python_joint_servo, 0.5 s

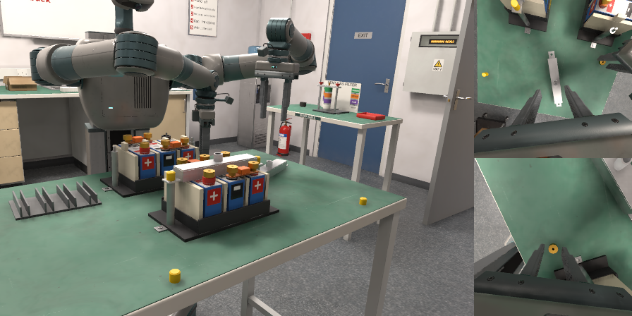R joints 99 -21 -98 110 -86 77 -125, 272 222 38, 0 0 -100, 96 -26 0, 44. L joints 112 69 -91 123 -72 102 -2, 450 380 203, 0 0 -100, -84 -53 0, 60. Torso joints 649. Base. Camera 1441 -287 378, -85 46 -26, 47 88 5
right.servo_j([1.728, -0.368, -1.703, 1.915, -1.499, 1.344, -2.179])
right.gripper.move(0.044)
left.servo_j([1.957, 1.211, -1.583, 2.154, -1.261, 1.788, -0.031])
left.gripper.move(0.060)
torso.move(0.649)
base.move(0.000, 0.000, 0.000)

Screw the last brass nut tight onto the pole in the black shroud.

right.servo_j([1.715, -0.374, -1.721, 1.912, -1.513, 1.336, -2.184])
left.servo_j([1.945, 1.130, -1.618, 1.992, -1.308, 1.773, -0.122])
